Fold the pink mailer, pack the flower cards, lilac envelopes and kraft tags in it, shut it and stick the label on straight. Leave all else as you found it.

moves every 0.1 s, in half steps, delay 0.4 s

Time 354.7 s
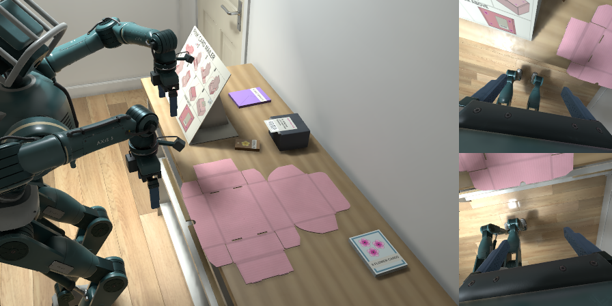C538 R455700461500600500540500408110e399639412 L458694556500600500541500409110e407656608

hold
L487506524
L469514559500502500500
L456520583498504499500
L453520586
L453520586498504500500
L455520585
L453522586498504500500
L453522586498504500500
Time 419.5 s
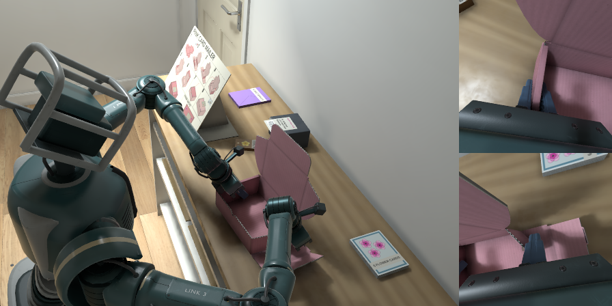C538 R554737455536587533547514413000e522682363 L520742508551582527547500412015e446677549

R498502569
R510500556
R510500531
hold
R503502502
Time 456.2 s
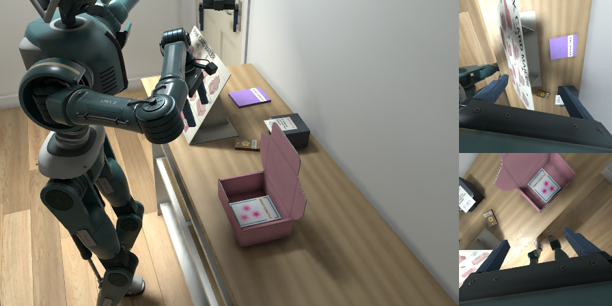C538 R485676516527596493476500403110e468631445 L496662633500600500600500502105e432627666

E577513
E607518
E626521
E629522
E616520
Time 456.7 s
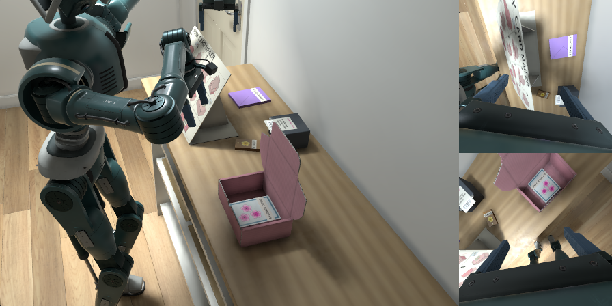C538 R485676516527596493476500403110e468631445 L496662633500600500600500502105e432627666

E589515
E553509
hold
hold
hold
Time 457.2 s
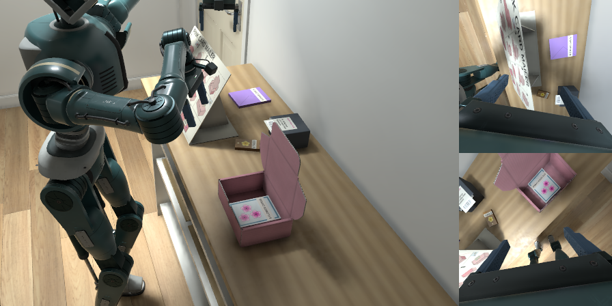C538 R485676516527596493476500403110e468631445 L496662633500600500600500502105e432627666

hold
hold
hold
R518520524501492494500 L534504523500494500500
R536540546500484490500 L570508547500490500500
R544550556500480488500 L584512558500488500500
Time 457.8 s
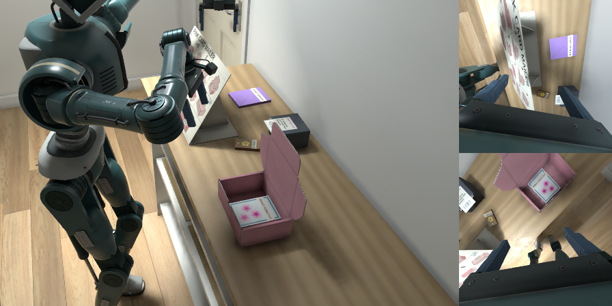C538 R485676516527596493476500403110e468631445 L496662633500600500600500502105e432627666

R544548556500480488500 L582514557500488500500
R540546553500480488500 L579522553500488500500
R540548553503480486500 L574536548500486498500
R542548555503480486500 L563560541502484498500
R542548555501480486500 L549578532502484498500
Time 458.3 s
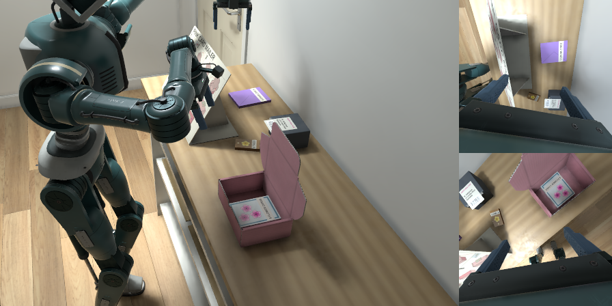C538 R493685527535594498489501401110e473636453 L512664645499600499599501511105e441626662

R542548555500480488500 L533590521500484498500e522526490
R542546555502480488500 L518596512500486498500e511528498
R542546555503480486500 L509598506500488498500
R542548553503480486500 L504600503500488500500
R542548553501480486500 L502598500500488500500
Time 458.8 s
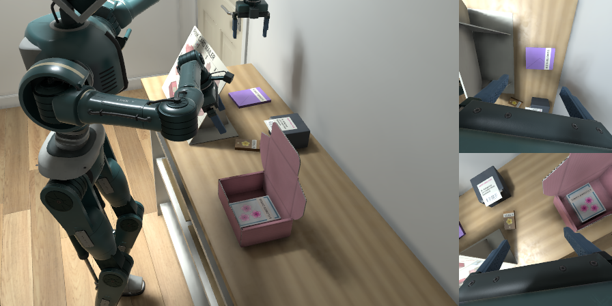C538 R504698542545589506508502400110e477643464 L526681654499600500597501525105e452630655

R542548553501480486500 L502598500500488498500
R542548555502480488500 L502600500500486498500
R539544551502480488500 L502592500500488500500
R526528532 L502556500500494500500
R508510510501496496500 L502518500
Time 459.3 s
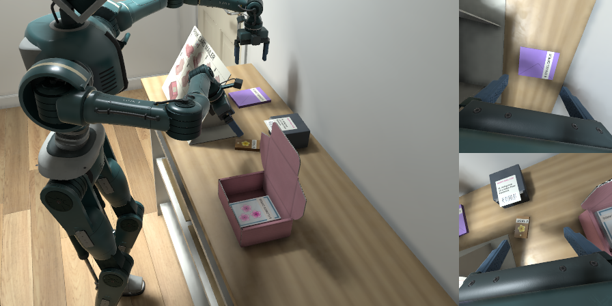C538 R516711557553583516527501404110e478651474 L528708655500600500593500535105e454640655

R500498500
hold
hold
hold
R502500500
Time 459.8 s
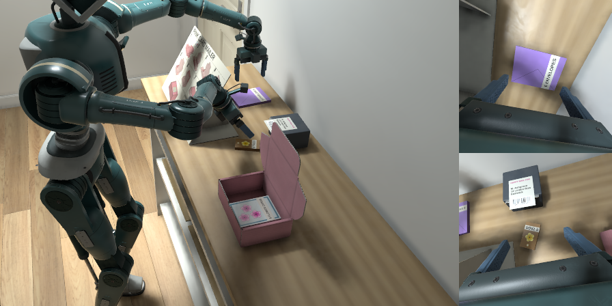C538 R521717564556580521536500407110e478655480 L528721655500600500591500541105e456646654

hold
hold
hold
Le504490499
Re500500500 Le505480495
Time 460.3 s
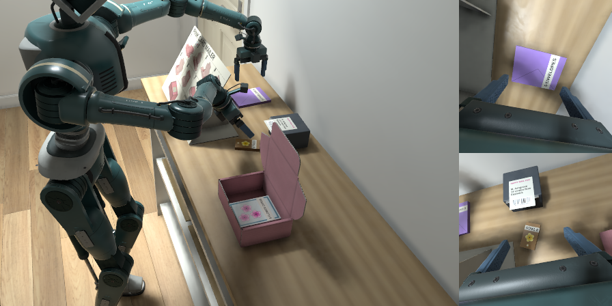C538 R521717564556580521536500407110e478655480 L528720655500600500591500541105e456646654

L500500498e510478492
Le506474491
L500500500e508472489
Le511476488
Le511480488
Le508482489
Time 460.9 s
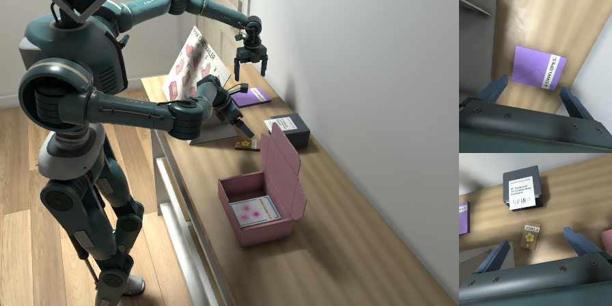C538 R521717564556580521536500407110e478655480 L528720655500600500591500541105e457641652

hold
hold
L498502500
hold
hold
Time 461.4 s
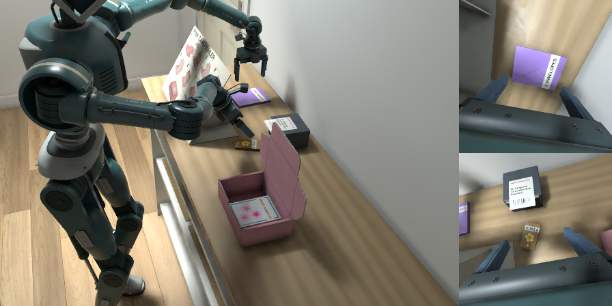C538 R521717564556580521536500407110e478655480 L528720655500600500591499540105e459636650

L502530502
L505560505e509552496
Re500504500 L507574506e512568492
L505572507e510564490
L505562503498500500500e512552482
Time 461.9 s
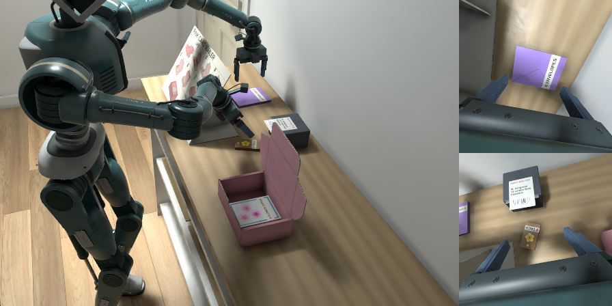C538 R521717564556580521536500407110e478655480 L528721655501600500591499540105e460637649

L504550503e512542482
L502536500
L500526498502502500500
L501514484500520500500
L502514468500540502500
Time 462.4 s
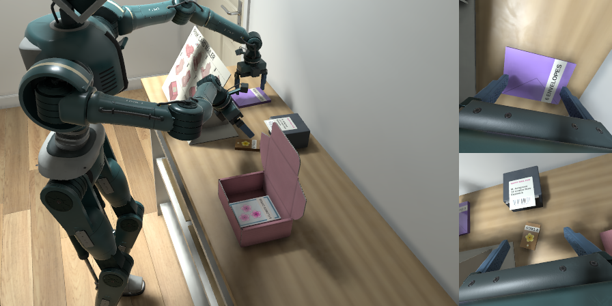C538 R521717564556580521536500407110e478655480 L529739657500600499591501541105e463653646

L502514458498550500500
L500514459498550500500
L500514459498550500500
L502514460500552500500
L502512462500552500500
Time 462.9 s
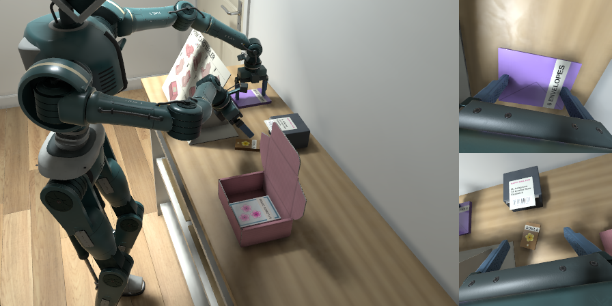C538 R521717564556580521536500407110e478655480 L530742653500600501597500523105e464654644

L502512460498552500500
L500512459498552500500
L500512461498550500500
L500512461498552500500
L500512459498552500500
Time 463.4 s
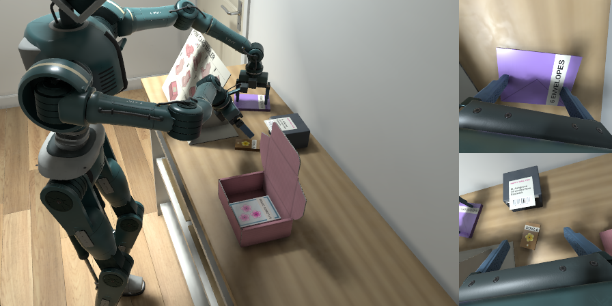C538 R521717564556580521536500407110e478656480 L531742643500600501597500477105e465653643

L500512461498552500500
L500512461498550500500e508502489
L498512461498550500500e511498488
L498512461498552500500
L497512463498552500500
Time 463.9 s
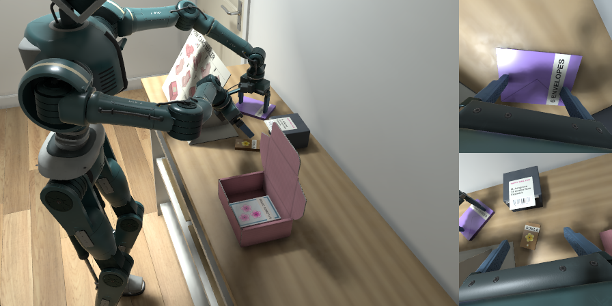C538 R521717564556580521536500407110e478655480 L532742633500600501577500436105e466653641

L499512465498548500500
L498512477498530502500
hold
hold
hold
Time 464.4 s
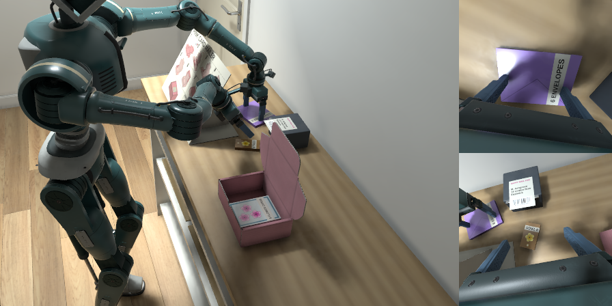C538 R521717564556580521536500407110e478655480 L532742623500600501540501408105e468652638

L496512497e503498496
Le506486491
Le511484486
Le509478484
Le510478482
